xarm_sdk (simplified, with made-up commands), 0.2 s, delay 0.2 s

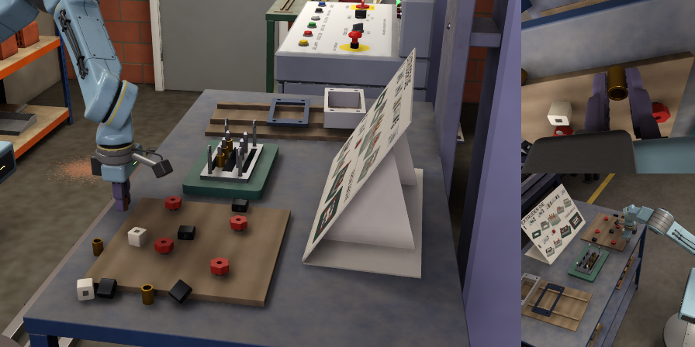R 587 -137 43, 0 1 -100, -1 100 1, 16. Base. Camera 1021 -1163 615, -16 89 -43, 98 17 0
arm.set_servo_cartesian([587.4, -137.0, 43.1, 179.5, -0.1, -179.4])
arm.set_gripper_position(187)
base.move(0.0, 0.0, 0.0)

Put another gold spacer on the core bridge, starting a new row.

arm.set_servo_cartesian([643.7, -71.3, 84.4, 179.5, -0.1, -169.9])
arm.set_gripper_position(0)
base.move(0.0, 0.1, 0.0)
